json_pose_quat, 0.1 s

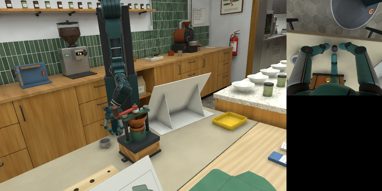R 299 -40 820, 0 0 -100, -18 98 0, 30, tips 0 -24 152, 21 12 152, -19 11 152. Base. Camera 1244 65 1334, -95 6 -32, 9 99 -8
{"arm": {"position": [0.299, -0.040, 0.820], "rotation": [0.000, 0.092, -0.996, -0.002], "gripper": 0.030, "thumb": [0.000, -0.024, 0.152], "index": [0.021, 0.012, 0.152], "middle": [-0.019, 0.011, 0.152]}, "base": [0.000, 0.000, 0.000]}

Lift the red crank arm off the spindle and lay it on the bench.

{"arm": {"position": [0.300, -0.040, 0.833], "rotation": [0.000, 0.094, -0.996, -0.002], "gripper": 0.036, "thumb": [0.000, -0.027, 0.152], "index": [0.023, 0.014, 0.152], "middle": [-0.023, 0.013, 0.152]}}
